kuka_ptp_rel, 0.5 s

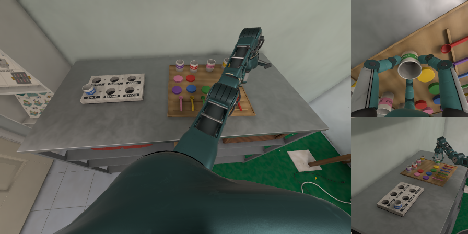R joints 42 74 44 -19 -82 -155, 538 -459 53, -1 -1 -100, -34 94 -1, 44, tips 0 -30 152, 26 15 153, -27 15 152. Torso joints 431. Base. Camera 98 -15 496, 53 -11 -84, -21 -98 0

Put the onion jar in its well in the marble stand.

PTP_REL {A1 0.05, A2 -0.11, A3 0.39, A4 0.04, A5 -0.26, A6 -0.14}
GRIP(29.3)
